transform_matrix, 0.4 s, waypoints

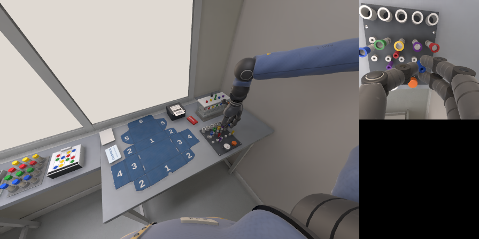R 597 -395 112, 4 -11 -99, 33 -94 11, 0, tips 0 -13 176, 15 11 178, -15 9 178. Base. Camera 135 -20 668, 70 -10 -70, -14 -99 0
matrix: 0.945 0.326 0.043 0.597 0.328 -0.939 -0.107 -0.395 0.005 0.115 -0.993 0.112; gripper: 0.000; thumb: 0.000 -0.013 0.176; index: 0.015 0.011 0.178; middle: -0.015 0.009 0.178
base: 0.000 0.000 0.000

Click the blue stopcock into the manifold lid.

matrix: 0.996 -0.093 -0.010 0.697 -0.094 -0.990 -0.106 -0.406 0.000 0.106 -0.994 0.180; thumb: 0.000 -0.012 0.176; index: 0.015 0.010 0.177; middle: -0.015 0.008 0.178
base: 0.000 0.000 -0.001
